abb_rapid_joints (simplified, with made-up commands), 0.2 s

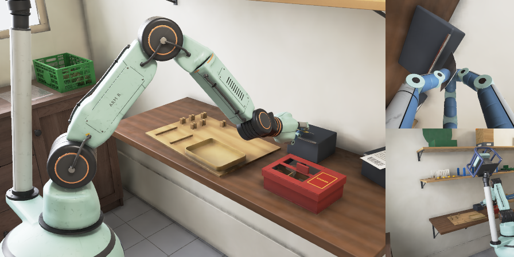R joints 29 26 108 132 42 -147, 624 -225 112, 92 3 -38, 38 1 93, 0, tips 0 -7 146, 6 4 146, -6 4 146. Torso joints 138. Base. Camera -412 -925 675, 59 70 -41, 75 -66 -5
MoveAbsJ [29.1,26.0,107.6,131.9,42.3,-146.8], v10, fine, tool0;
g_MoveTo 0.0;
Set_thumb [0.0,-7.5,146.2];
Set_index [6.0,4.4,146.0];
Set_middle [-5.6,4.5,146.2];
Set_torso [138.1];
Set_base [0.0,0.0,0.0];

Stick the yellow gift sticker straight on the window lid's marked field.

MoveAbsJ [33.1,23.3,108.2,124.1,41.4,-140.3], v200, fine, tool0;
Set_thumb [0.0,1.0,141.5];
Set_index [-4.3,-2.7,139.2];
Set_middle [4.6,-2.6,138.9];
